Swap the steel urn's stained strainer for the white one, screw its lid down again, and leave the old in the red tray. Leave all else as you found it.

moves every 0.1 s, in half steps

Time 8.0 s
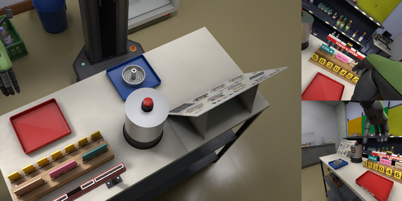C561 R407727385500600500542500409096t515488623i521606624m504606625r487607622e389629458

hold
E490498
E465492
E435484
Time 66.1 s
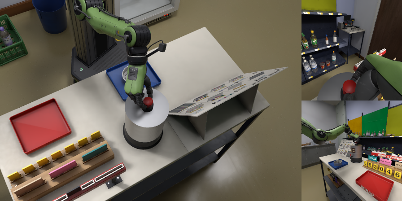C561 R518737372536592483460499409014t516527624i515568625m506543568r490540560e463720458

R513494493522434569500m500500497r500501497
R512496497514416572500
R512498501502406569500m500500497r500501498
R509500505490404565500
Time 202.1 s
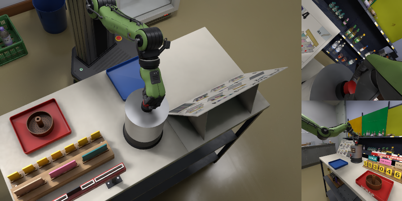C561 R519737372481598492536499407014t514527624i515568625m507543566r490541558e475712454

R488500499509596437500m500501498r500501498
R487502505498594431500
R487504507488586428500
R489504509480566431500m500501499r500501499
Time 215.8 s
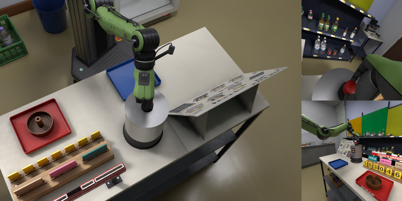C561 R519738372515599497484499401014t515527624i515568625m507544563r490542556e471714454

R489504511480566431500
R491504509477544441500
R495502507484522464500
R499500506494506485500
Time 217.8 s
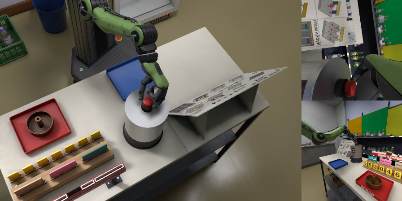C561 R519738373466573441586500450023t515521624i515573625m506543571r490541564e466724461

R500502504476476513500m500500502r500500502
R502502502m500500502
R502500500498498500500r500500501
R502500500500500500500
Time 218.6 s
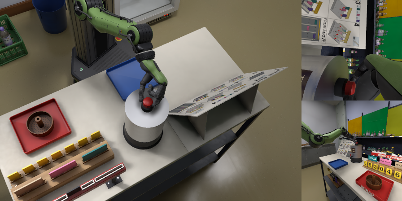C561 R519738373469564430592500460018t515524625i515570626m506543574r490540566e462727464

Rt501505499i501494499
Rt501509498i502488497m500500498r500500498
R500500500t501515496i502482495m500500497r500500497
Rt501515496i502482495m500500497r500500497
R500500500504504498500t501516496i502481495m500500497r500500497
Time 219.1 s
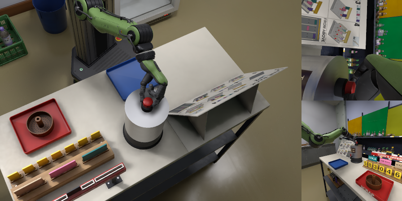C561 R519738373469565430591500459014t515527624i515568625m506543571r490540563e462727464

R500498496519520490500t501516495m500500497r500500497
R501496494537540478500m500500497r500500497
R499494490549562463500m500500497r500501497
R497494488552580452500
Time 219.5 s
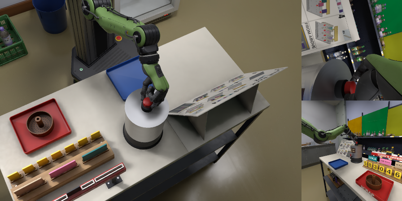C561 R519738373466587463572499431013t514527624i515568625m507543567r490541559e470720459

R493494489545590445500m500500497r500501498
R491496493535594442500
R489498495521596438500t503516496m500501498r500501498
R488500499511596437500
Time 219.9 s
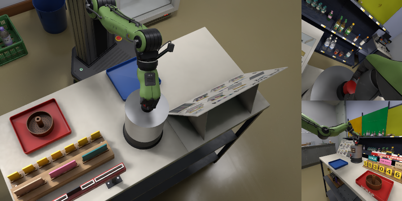C561 R519738372497600499510499401014t514527624i515568626m507544564r490542557e474712453

R487502505498594431500
R487504507488586428500t502515496m500501499r500501499
R489506509480566431500
R491506509477544441500
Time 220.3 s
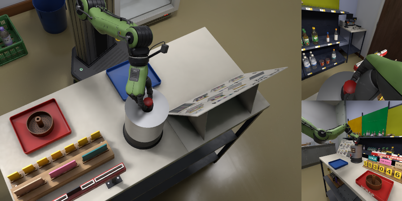C561 R518738372541589479455500410014t515527624i515568626m507545563r490543555e465719457

R495504507484520464500
R499502506494506485500
hold
hold
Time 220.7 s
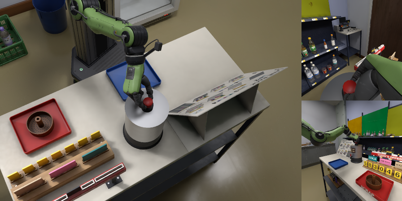C561 R518738372549583472450501413014t515527624i515568626m507545563r490543555e459723460

R502500502502496504500t501512497i502486496
R504498500505492513500t501504499i501495499
R508498499514476536500t500499500i500501500
R511496495524456557500t500498500i500502500
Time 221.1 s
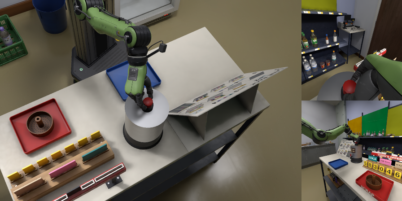C561 R518738372535592484460499408017t516526624i514570626m507545563r490543555e463720458

R513496495520434569500t499497500i500503500
R512498497512416570500t499496500i500503500
R512498501500406568500t499496500i500503500m500499505r500498504
R510498503489404563500i501502500m500500506r500497506
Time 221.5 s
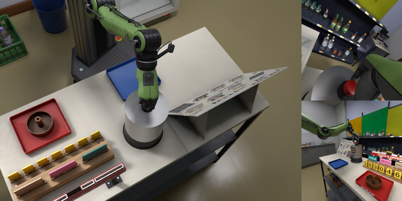C561 R519738372490599497521499402023t515521624i514574626m507544566r490542558e474712453

R507500507477404560500t500498500i501501500m500500506r500498508
R507504509467406559500m500500506
R503506510459414554500i500499500m500499505r500500504
R501506512452426547500
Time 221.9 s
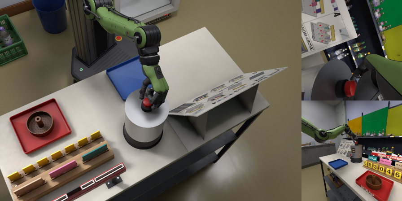C561 R519738373465583457577499436024t515520624i515574626m507544573r490540565e471718458

R499504510454440535500
R499504508461456526500r500500501
R500504504476474513500m500500501
hold
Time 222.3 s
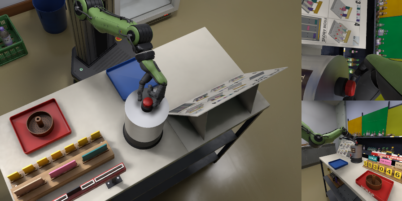C561 R519738373469564430592500460023t515520624i515574626m507543574r490540566e462727464

R502500500
hold
Rt500504500i500495500
Rt500505500i500494500
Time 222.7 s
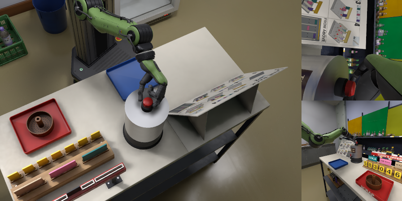C561 R519738373469564430592500460020t515522624i515571626m507543574r490540566e462727464

Ri500494500
Rt500504500i500498499
Rt500501500i500497499
Rt500504499i500492498m500500499r500500499
Rt501510497i502486497m500500497r500500497
Rt501516496i503480495
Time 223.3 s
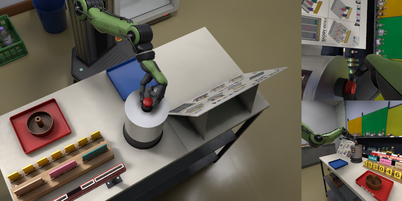C561 R519738373469565430591500460015t515526624i515569625m507544573r490540565e462727464

R500500500502504498500t501515496i503481495m500500497r500500497
R500498498519520490500m500500497r500500497
R501496494537542478500m500500497
R499494490551564464500m500500497r500500497
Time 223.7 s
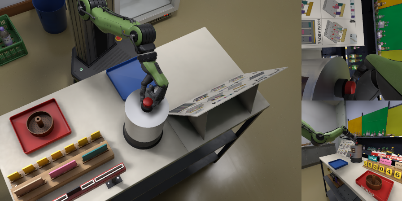C561 R519738373466576444585499447014t515527624i515568625m507544569r490540561e467723461

R497494490552580452500t502515496m500500497
R493496491545590445500m500500497r500501497
R491496493535594442500
R488498497523596438500m500500497r500501498
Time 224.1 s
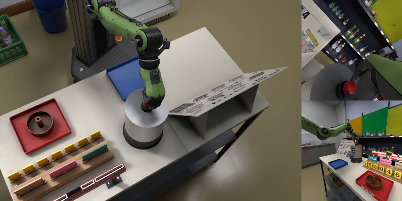C561 R519738372481598491537499407014t513527624i516568625m507544566r490541558e475712454

R488500501511596437500
R487502505498594431500
R487504509488586428500t506515496m500501499r500501499
R489504511480566431500
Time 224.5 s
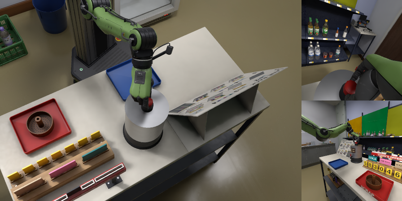C561 R519738372527596490470499405014t513527624i516568626m507544563r490542556e468717455

R491504511477544441500
R493502507484522462500
R497502506494508485500
hold
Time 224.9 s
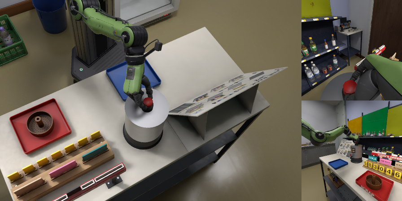C561 R518738372549583473451500413014t513527624i516568626m507545563r490543556e459723460

hold
R500498504t505511497i501486496
R498494504500502500500t502504499i500495499
R489478509500506500500t500499500i500501500
R478456514498508500500t500498500i500502500
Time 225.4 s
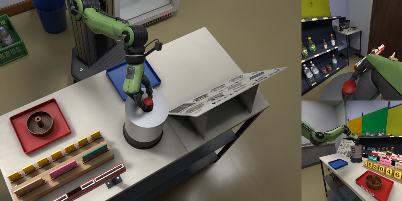C561 R518737373548583472449501414017t513526624i516570626m507545563r490543556e459723459

R466440514496506504500t500497500i500502500
R457440509491502511500t500494500i500505500m500500502r500499502
R452450500479486522500t501486501i500513500m500499506r500499505
R451460492466472530500t501479501i499519500r500498506
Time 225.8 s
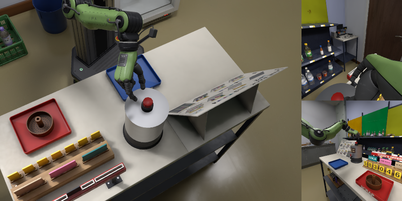C561 R509725374542584465450489414027t513519624i516577626m507544565r490542558e451721457

R449468490458466531500t501483500i499516499m500500506r500498506
R447468492459468527500t501490500m499500506r500499505
R448468494470482517500
R457472493483498506500
